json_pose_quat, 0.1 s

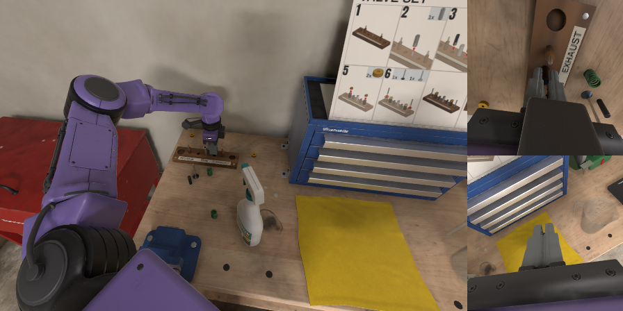R 462 -227 1272, 76 7 -64, 9 -100 -1, 4. L 549 442 932, 0 0 -100, -89 -46 -1, 11. Base. Head 35 48. Camera 115 45 1547, 55 38 -74, 57 -82 0
{"right": {"position": [0.462, -0.227, 1.272], "rotation": [0.021, -0.905, -0.038, -0.423], "gripper": 0.004}, "left": {"position": [0.549, 0.442, 0.932], "rotation": [0.003, -0.854, 0.520, 0.000], "gripper": 0.011}, "base": [0.000, 0.000, 0.000], "head": [0.609, 0.838]}

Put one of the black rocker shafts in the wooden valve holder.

{"left": {"position": [0.549, 0.442, 0.926], "rotation": [0.003, -0.854, 0.520, -0.001], "gripper": 0.008}, "head": [0.607, 0.838]}
